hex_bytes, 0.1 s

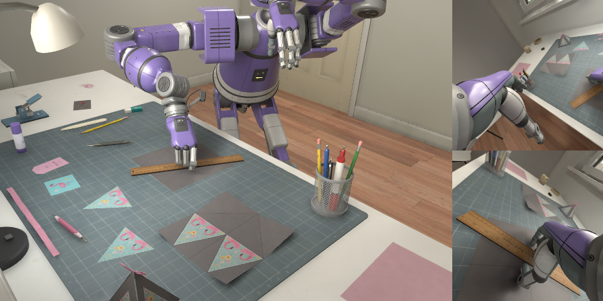R -94 560 929, 0 100 0, 28 0 -96, 28, tips 16 17 107, 16 77 107, 6 43 74, -10 40 66. L 139 286 1034, 0 100 0, -22 0 98, 96, tips 15 12 123, 21 -106 124, 4 -106 125, -13 -107 122. Camera 559, 1 48 88, 100 -1 0

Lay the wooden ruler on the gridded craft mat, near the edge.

8017FF7E7800800800B46800800800800800800800800800800800800800800800800800800000800800800800800800800800800800800800
